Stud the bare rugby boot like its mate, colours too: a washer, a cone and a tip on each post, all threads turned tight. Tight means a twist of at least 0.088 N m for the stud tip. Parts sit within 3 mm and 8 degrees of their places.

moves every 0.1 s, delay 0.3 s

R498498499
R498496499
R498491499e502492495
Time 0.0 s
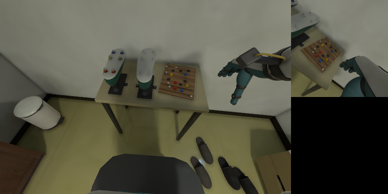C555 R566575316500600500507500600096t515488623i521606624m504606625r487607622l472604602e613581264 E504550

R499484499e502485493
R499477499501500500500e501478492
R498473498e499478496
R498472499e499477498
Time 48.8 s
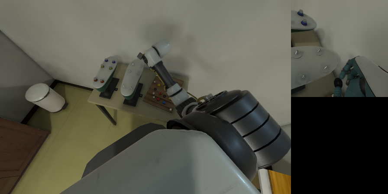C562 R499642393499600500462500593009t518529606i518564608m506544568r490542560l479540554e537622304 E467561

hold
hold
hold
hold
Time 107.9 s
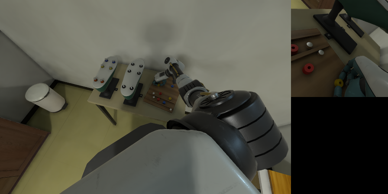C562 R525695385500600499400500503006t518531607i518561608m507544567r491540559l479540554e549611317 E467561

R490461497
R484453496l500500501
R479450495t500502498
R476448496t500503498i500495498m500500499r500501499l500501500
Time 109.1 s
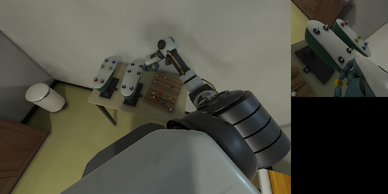C562 R503647382500600500400500503007t517531607i518561608m507545563r490543556l478542551e558611313 E467561

R472503495
R486506497
hold
R500499499
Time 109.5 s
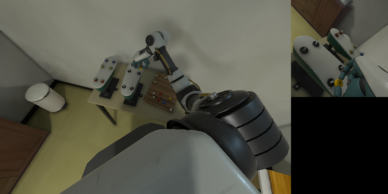C562 R488643380500600500400500503007t518531607i518561608m507545563r490543556l478542551e544615313 E467561

R500498499
hold
hold
R499504499
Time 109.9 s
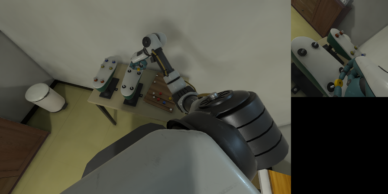C562 R487644380500600500400500503007t518531607i518561608m507545563r490543556l478542551e542616312 E467561

R500508500
R500510500
R500508500
R500506499
R500504498
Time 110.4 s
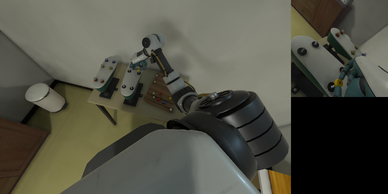C562 R487646380500600500400500503007t518531607i518561608m507545563r490543556l478542551e542616312 E467561

R499502498
R499502499
R500503499
R500504499
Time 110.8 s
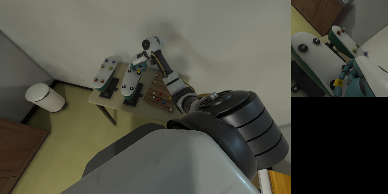C562 R487649380500600500400500503007t518531607i518561608m507545563r490543556l478542551e542617311 E467561

R500505498
R499504499
R499502499
hold
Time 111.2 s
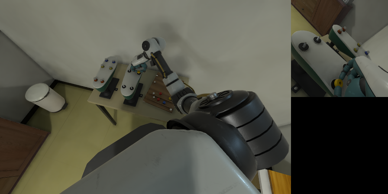C562 R487651380500600500400500503007t518531607i518561608m507545563r490543556l478542551e541617311 E467561

hold
hold
Rt500504498i501495497
R500498499t500501499i500498499
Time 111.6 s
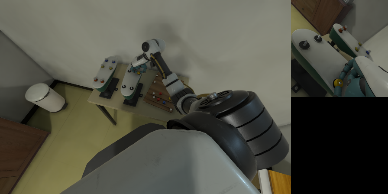C562 R487652380500600500400500503007t518531607i518561608m507545563r490543556l478542551e541617311 E467561

Rt500499500i500501500
Rt500496501i500503500
Rt499494501i499505500
Rt499494500i499506499m500499505r500498503l501498503
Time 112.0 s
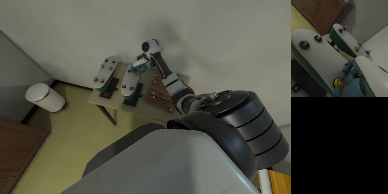C562 R487652380500600500400500503007t518531607i518562608m507545563r490543556l478542551e541617311 E467561

Rt499498499i499504500m500498507r500497504l500499503
Ri500502500m500499509r500499505l500499504
R500496499r500499503
R504487498m499501504
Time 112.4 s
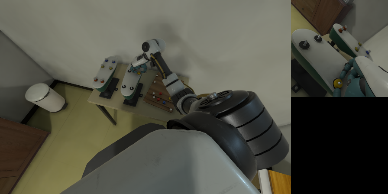C562 R487652380500600500400500503016t517524607i517567608m507544565r490542558l478541553e541617311 E467561

R511478499t500501500r500500502l501500502
R527479499500501500500r500500502
R542486500500502500500m500500501r500500502
R551498500r500500502l500500502
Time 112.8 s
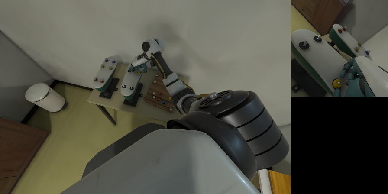C562 R489648380500600500400500503015t517525607i517568608m506543573r490540562l478540556e544616311 E467561

R553507500500501500500r500500502
R551517500500501500500r500500502
R547525500500501500500l501499501
R542532500500502500500
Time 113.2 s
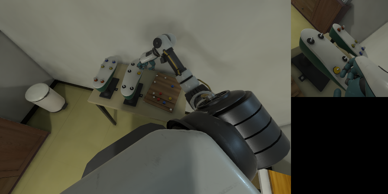C562 R505646381500600500400500505015t517526607i517568608m506543574r490540564l478540558e565609311 E467561

R539537500
R537540501
R537541501500501500500
R536540500
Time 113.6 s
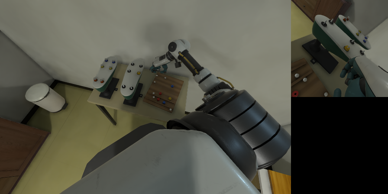C562 R525659381500600500400500507015t517526607i517568608m506543574r490540566l479539560e577604308 E467561

R536539500500502500500
R534539500
R531537500
R523533500501501499500
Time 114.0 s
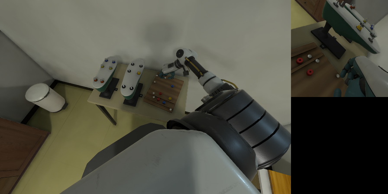C562 R540676382499600500400499509015t517526607i517568608m506543574r490540566l479539560e576605308 E467561

R514526499
R506514499
hold
hold
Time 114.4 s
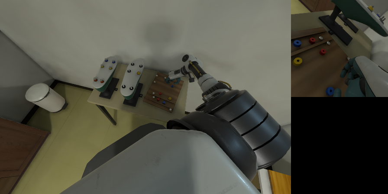C562 R550690382499600500401499511015t517526607i517568608m506543574r490540566l479539560e570606311 E467561

R499498498
hold
R499500499
R500503499
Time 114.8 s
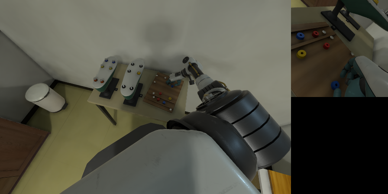C562 R551691382500600500401500511015t517526607i517568608m506543574r490540566l479539560e568607312 E467561

R499506499
R499506498
R498505498
R499503498
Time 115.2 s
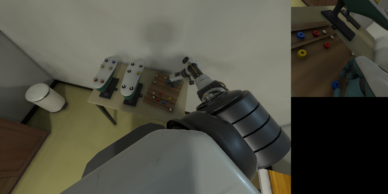C562 R551693382500600500401500511015t517526607i517568608m506543574r490540566l479539560e566607313 E467561

R499501499
hold
hold
hold
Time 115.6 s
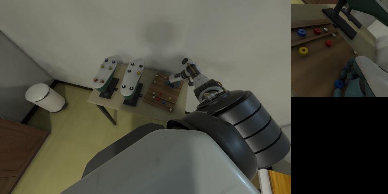C562 R551695382500600500401500511015t517526607i517568608m506543574r490540566l479539560e564607315 E467561

Rt500505500i500495500
hold
Ri500495500
Ri501495500
hold
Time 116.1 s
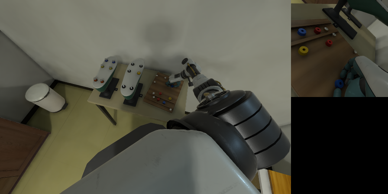C562 R551695382500600500401500511010t517529607i518565608m506543574r490540566l479539560e564607315 E467561

Rt500498500i500499500
Rt501500499i500499499m500500499r500500499l500500499
Rt501503498i500497498m500500497r500500497l500500497
Rt501505498i501496498
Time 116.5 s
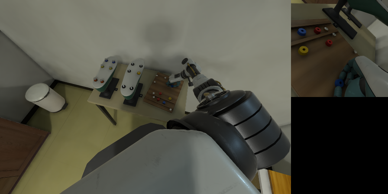C562 R551695382500600500401500511007t517530607i518562608m506543574r490540566l479539560e564607315 E467561

Rm500500497r500500497l501500497
Rt500506498i501494498m500500497r500500497
Rm500500497l501501498
Ri501493498m500500497r500500497l500500498
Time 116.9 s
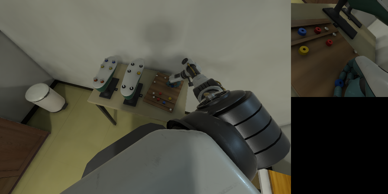C562 R551695382500600500401500511007t518531606i518562607m506543571r490540563l479539557e564607315 E467561

Rm500500497l500500498
Rt501506497m500500497r500501497l500500498
R500497499
R499491499m500500497l500501498
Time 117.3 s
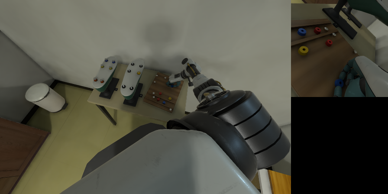C562 R551695382500600500401500511006t517531607i518561608m506544568r490540560l479540554e564607315 E467561

R497482499i501493497m500501498r499501498
R491469500
R482460502
R473453504m500501499r500502499l500501499
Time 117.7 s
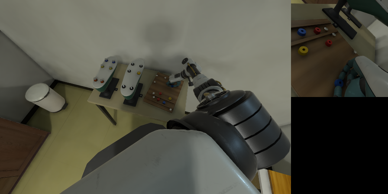C562 R551694383500600500401500511006t518531607i518561608m506544564r490541557l479540552e567607313 E467561

R467451505
R464450507
R463451508
R463452508
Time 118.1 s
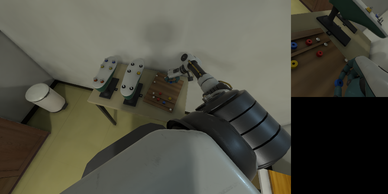C562 R541676384500600501401500511007t518531607i518561608m506545563r490543556l478542551e575605309 E467561

R463453507
R461454508
R458457508
R453463509
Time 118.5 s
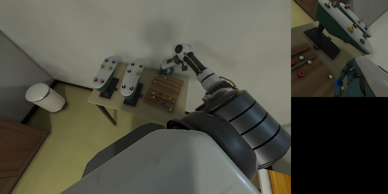C562 R527657388500600501401500511007t518531607i518561608m506545562r490543556l478542550e574603312 E467561

R449472510
R446483511
R447493511
R456502508
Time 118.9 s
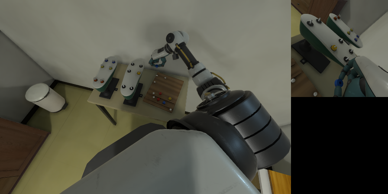C562 R512644391500600500401500511007t518531607i518561608m506545562r490543556l478542550e559607318 E467561

R469506506500500500500
R485505502
R495501500
hold
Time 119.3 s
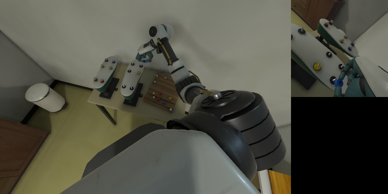C562 R493642395500600500401500511007t518531607i518561608m506545562r490543556l478542550e540609321 E467561

hold
R500503499
R500508499
R500510499
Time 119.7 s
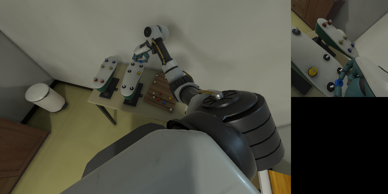C562 R491644396500600500401500511007t518531607i518561608m506545562r490543556l478542550e538609322 E467561

R500508499
R500506498
R500504498
R500502498
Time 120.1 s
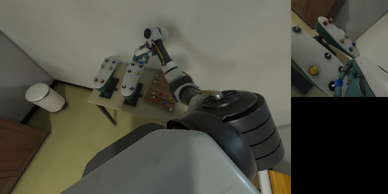C562 R491647396500600500401500511007t518531607i518561608m506545562r490543556l478542550e538609321 E467561

R500501499
R500503499
R500504499
R500504498
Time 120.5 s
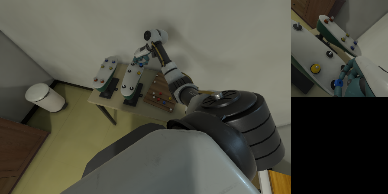C562 R491649396500600500401500511007t518531607i518561608m506545562r490543556l478542550e537610321 E467561

R500504498
hold
hold
hold
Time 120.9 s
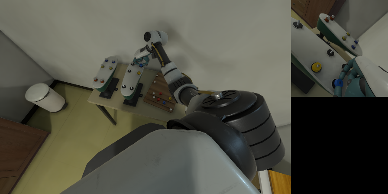C562 R491652396500600500401500511007t518531607i518561608m506545562r490543556l478542550e537610320 E467561

Rt500504499i501494497
Rt500501499i500498499
Rt500499500i500501500
Rt500497500i500504500
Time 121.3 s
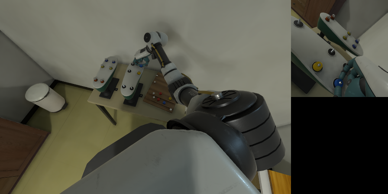C562 R491652396500600500401500511007t518531607i518561608m506545562r490543556l478542550e537610320 E467561

Rt500494500i500506500
Ri499506500m500499505r500498504l500499504
Rt500498500m500498507l500499503
Rm500498507r500498507l501498505
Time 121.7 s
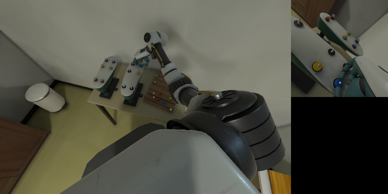C562 R491652396500600500401500511014t517527607i518566608m506545563r490543556l478542551e537610320 E467561

R500496498m500500506r500500504l500499502
R503487496i500499499m500500505r500500504l500500502
R509479491500501500500r500500502l500500502
R523479482500502500500r500500502
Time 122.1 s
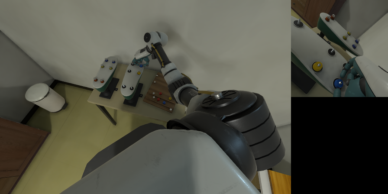C562 R491651396500600500401500511015t517526607i517569608m506543572r490541563l478540556e537610320 E467561

R536486472500503500500r500500502
R543497466500503500500l501500502
R543506464500503500500r500499501
R540516466499503500500
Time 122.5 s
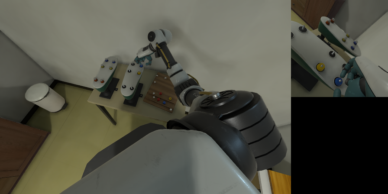C562 R502645388500600500401500514015t517526607i517568607m506543574r490541565l478540558e551611316 E467561

R537524469499503500500
R534533471499503500500l500499501
R533537473500503500500
R531540475500503500500
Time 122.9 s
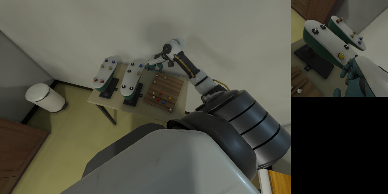C562 R515651377500600500402500517015t517526607i517568607m506543574r490540566l479540559e577606306 E467561

R531540476500503500500
R530541476500503500500
R530541476500503500500
R529540477500504500500
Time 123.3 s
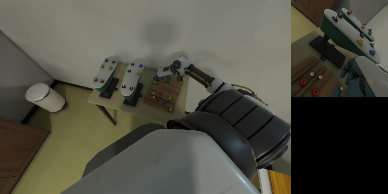C562 R530669366500600500402500522015t517526607i517568607m506543574r490540566l479539560e590600297 E467561

R526538479500503500500
R519534483500503500500
R511527489
R504515495
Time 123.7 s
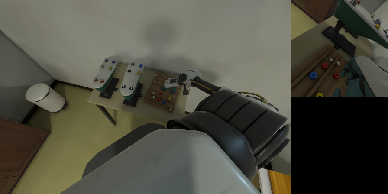C562 R541685357500600500404500526015t517526607i517568607m506543574r490540566l479539560e594599289 E467561

hold
R499499500
hold
hold
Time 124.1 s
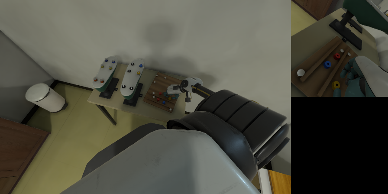C562 R543691355499600500404499528015t517526607i517568607m506543574r490540566l479539560e592603287 E467561

hold
hold
R499499502
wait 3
R498502499
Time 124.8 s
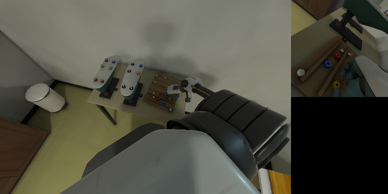C562 R544691356500600500404500527015t517526607i517568607m506543574r490540566l479539560e592603287 E467561

R498506499
R498508499
R499507500
R499504500
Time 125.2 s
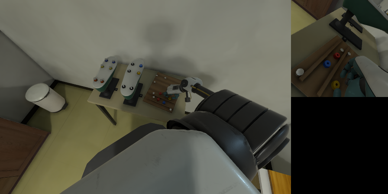C562 R543692356500600500404500527015t517526607i517568607m506543574r490540566l479539560e591604286 E467561

R499503500
hold
hold
hold
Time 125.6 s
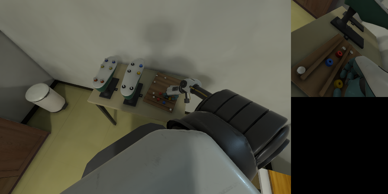C562 R543695356500600500404500527015t517526607i517568607m506543574r490540566l479539560e589606286 E467561

Rt500505499i500495500
hold
Rt500504500i500495500
Rt500502500i500495500
Ri501495500
